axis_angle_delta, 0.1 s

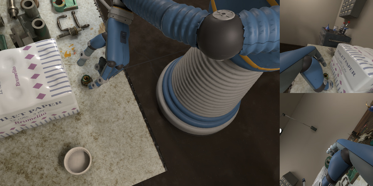R 549 -439 226, 49 86 15, 84 -51 21, 154, tips 26 -17 196, 37 167 199, 7 168 200, -22 168 194. L 743 -22 74, 71 5 -70, 8 -100 1, 48, tips 26 -25 198, 27 -126 200, 11 -71 118, -18 -65 106. Camera 801 394 909, -23 -31 -92, -92 37 11

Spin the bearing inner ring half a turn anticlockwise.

right position: 0.0 0.0 0.0; rotation: -0.96 -0.23 -0.18 0.1
left position: -0.2 -0.3 5.7; rotation: 0.37 0.55 0.75 0.3; gripper: 4.8; thumb: 0.0 0.0 0.0; index: 0.0 0.0 0.0; middle: 0.0 0.1 0.3; ring: 0.0 0.0 0.0
